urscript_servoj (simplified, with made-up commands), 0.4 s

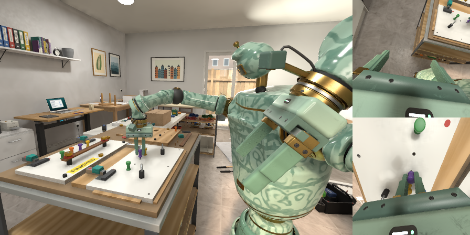R joints 115 25 -103 82 133 -101 -2, 579 -127 72, 0 0 -100, 100 -3 0, 16. L joints 149 100 -88 134 146 -115 55, 370 372 254, 54 -22 -81, -38 -92 -1, 110. Torso joints 226. Base. Camera 520 610 376, -13 -97 -20, -99 13 2
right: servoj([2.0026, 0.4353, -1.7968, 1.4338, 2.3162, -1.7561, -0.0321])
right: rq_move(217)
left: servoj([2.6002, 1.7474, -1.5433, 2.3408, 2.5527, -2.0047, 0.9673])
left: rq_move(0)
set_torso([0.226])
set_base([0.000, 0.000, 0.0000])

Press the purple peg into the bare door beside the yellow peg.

right: servoj([1.9858, 0.4361, -1.7976, 1.4347, 2.2957, -1.7420, -0.0368])
right: rq_move(255)
left: servoj([2.5997, 1.7458, -1.5447, 2.3396, 2.5508, -2.0031, 0.9665])
set_base([0.000, 0.000, -0.0005])
